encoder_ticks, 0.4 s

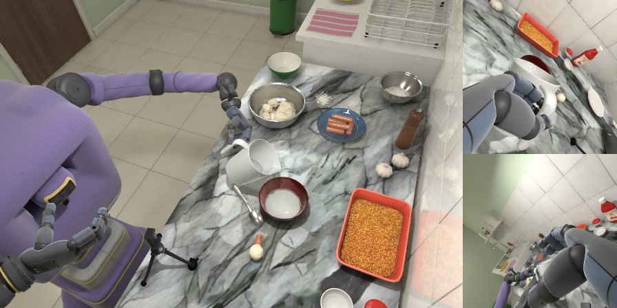R joints 62 32 -18 119 89 -65 89, 450 -86 468, -29 95 -7, 95 28 -13, 83, tips 17 -11 104, 26 92 107, 7 92 107. L joints 34 58 -12 85 104 -69 54, 548 373 205, 0 -96 -27, -83 -15 54, 3, tips 18 -30 105, 26 -49 107, 7 -49 107. Torso joints 322. Camera 882 -226 1004, -32 54 -78, 91 41 -8
2749,2416,1846,3405,3061,1311,3060,83,17,-11,104,26,92,107,7,92,107,2440,2704,1914,3013,3234,1269,2663,3,18,-30,105,26,-49,107,7,-49,107,322

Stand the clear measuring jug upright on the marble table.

2749,2416,1846,3404,3060,1311,3059,83,17,-11,104,26,92,107,7,92,107,2244,2712,2059,3077,3252,1446,2540,0,23,-57,92,26,-26,92,7,-37,101,322
